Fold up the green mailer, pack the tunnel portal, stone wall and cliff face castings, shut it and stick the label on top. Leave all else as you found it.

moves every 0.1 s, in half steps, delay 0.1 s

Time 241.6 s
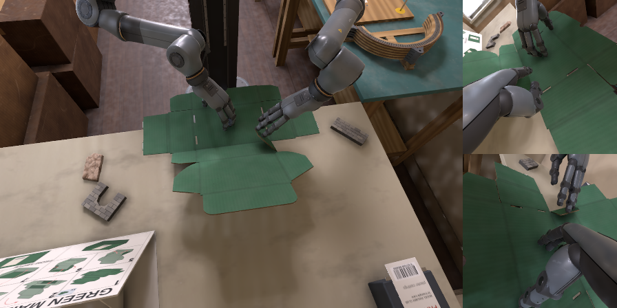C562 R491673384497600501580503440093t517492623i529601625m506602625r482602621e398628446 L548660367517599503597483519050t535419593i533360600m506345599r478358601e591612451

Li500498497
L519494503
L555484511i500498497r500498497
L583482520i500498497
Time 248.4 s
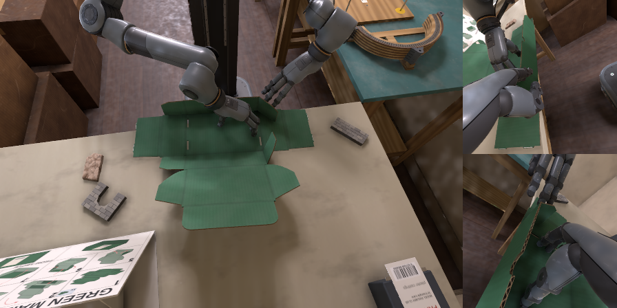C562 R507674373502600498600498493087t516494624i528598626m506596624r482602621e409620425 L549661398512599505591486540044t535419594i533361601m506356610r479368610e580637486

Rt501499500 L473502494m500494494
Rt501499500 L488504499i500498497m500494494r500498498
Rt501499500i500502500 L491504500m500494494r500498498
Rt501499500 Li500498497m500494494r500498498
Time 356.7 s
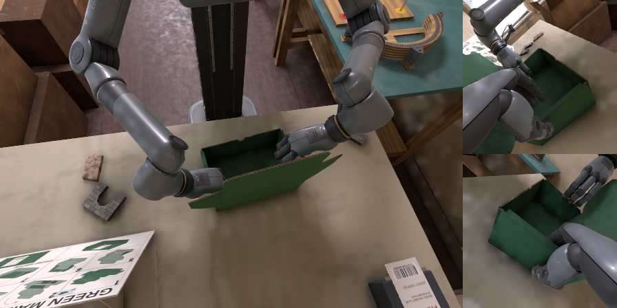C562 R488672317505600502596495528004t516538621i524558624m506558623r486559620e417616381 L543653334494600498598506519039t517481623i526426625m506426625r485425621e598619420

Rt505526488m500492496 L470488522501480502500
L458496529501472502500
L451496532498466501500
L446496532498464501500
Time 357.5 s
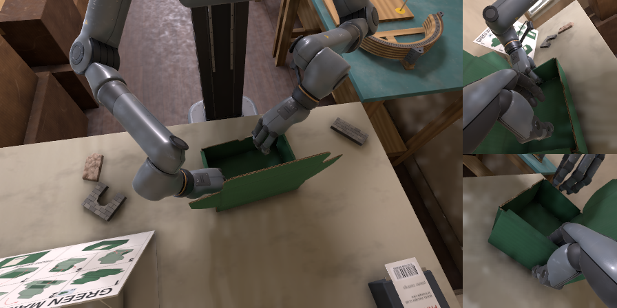C562 R488672317505600502596495528004t516538622i524557624m506558623r486559620e417615381 L525648345495600494581508558039t517481623i526426625m506425625r485425621e596627432

L446500511498462501500
L446500502498462501500
L446500497500462500500
L446502491500462500500
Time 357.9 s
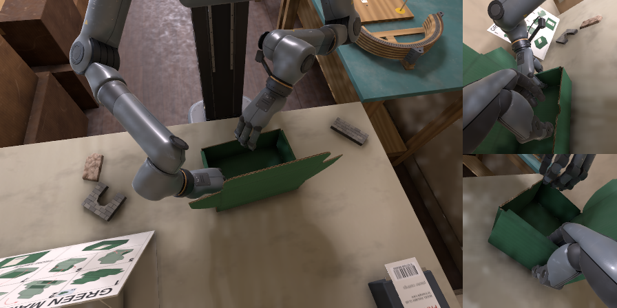C562 R488672317505600502596495528004t516538622i524557624m506558623r486559620e417615381 L513648347495599491561510578039t517481623i526426625m506426625r485425621e586634433

L442504488498462501500
L441506489498462501500
L440506487498462501500e437506475
L439506485498462501500e455492456
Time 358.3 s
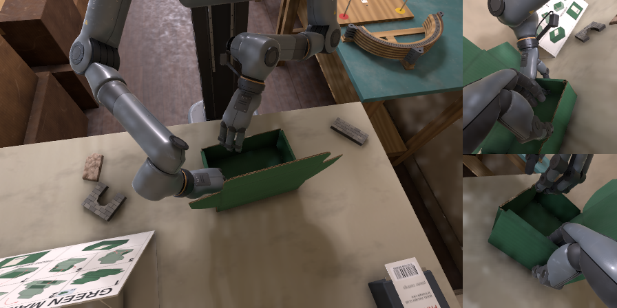C562 R488672317505600502596495528004t516538622i524557624m506558623r486559620e417615381 L500649345497599490536511593039t517481623i526426625m506425625r485425621e571639430

L441506484498462501500e463482444
L445506485498464501500e462480447
L451506487498468501500e457480456
L458506490498474501500e456486469
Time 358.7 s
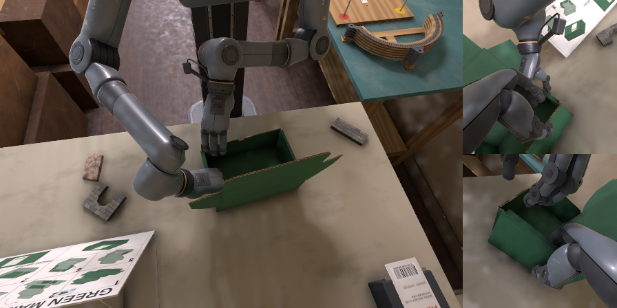C562 R488672317505600502596495528003t516538622i524557624m506558623r486559620e417615381 L487651342500599488508512599039t517481623i526426625m506425625r485425621e561636420

L468504492498480501500
Rt506525489m500491495r500496498 L483502496500490500500
hold
L502500499
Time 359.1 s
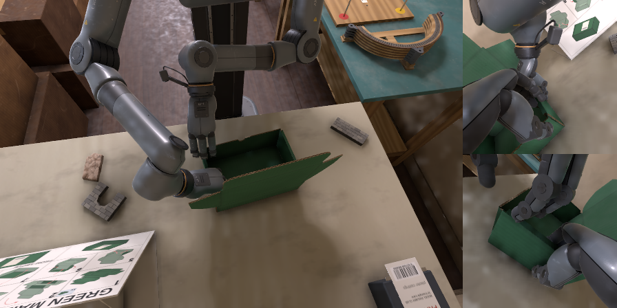C562 R488672317505600502596495528004t517538622i524557624m506558623r486559620e417616381 L480652340502599487493513599039t517481623i526426625m506425625r485425621e553634415

hold
hold
hold
L499498503
L497496503
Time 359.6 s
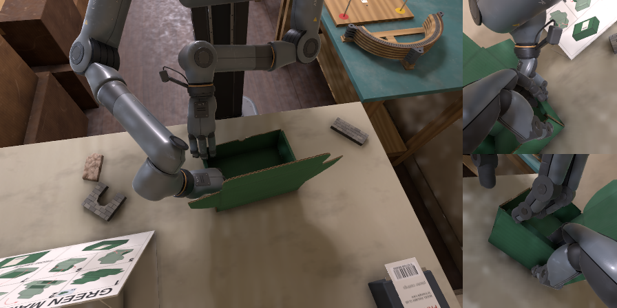C562 R488672317505600502596495528004t517538622i524557624m506558622r486558620e417615381 L481652340501599487493513599039t517481623i526426625m506425625r485425621e553634415

hold
hold
hold
L506516504498500501500
L510530507
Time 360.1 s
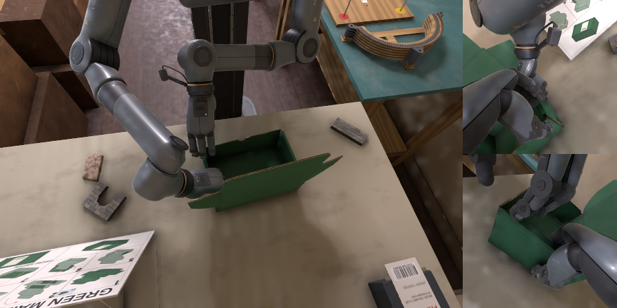C562 R488672317505600502596495528004t517538622i524557624m506558622r486558620e417616381 L480651340501599487493513599039t517481623i526426625m506425625r485425621e553634415

L509532505
L503528503
L503528501
hold
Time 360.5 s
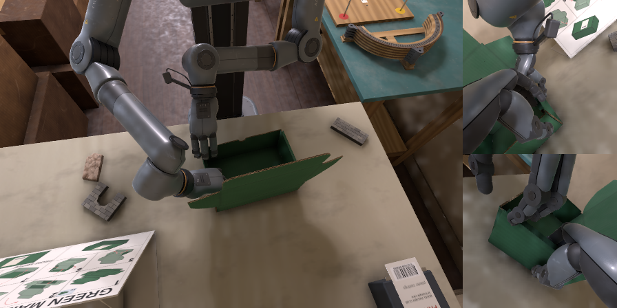C562 R488672317505600502596495528004t517538622i524557624m506558622r486558620e417615381 L481655341501599484493516598040t517481623i526426625m506425623r485425621e555635417

hold
Rt503519492i499488495m500493496r500498499 Lm500500503
Rt501507498i500496499m500498499r500499500
Rt500499500i500501500m500501500r500501500 Lm500500504
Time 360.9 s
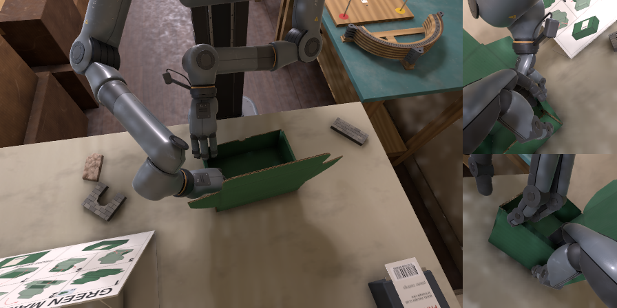C562 R488672317505600502596495528004t517538622i524558624m506558622r486558620e417615381 L481655341501599483493517598040t517481623i526426625m506425622r485425621e555635417

Rt500499500i500501500m500501500r500501500
Rt500499500i500502500m500502500r500502500 Lm500500504
Rt501499500i500502500m500502500r500503500
Rt501494500i501506500m500506500r499506500 L503526501
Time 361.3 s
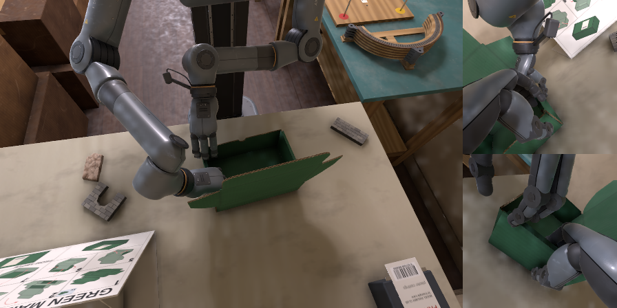C562 R488672318505600501596495528009t516535622i525560624m506560623r486560620e417616381 L481655341501599483493517598040t517481623i526426625m506425624r485425621e555635417

Rt501485500i501511500m500512501r499511501 Lm500499503
Rt500481501i501516501m500516502r499512501
Rt500486501r499512501 Lm500499503
Rt500493501
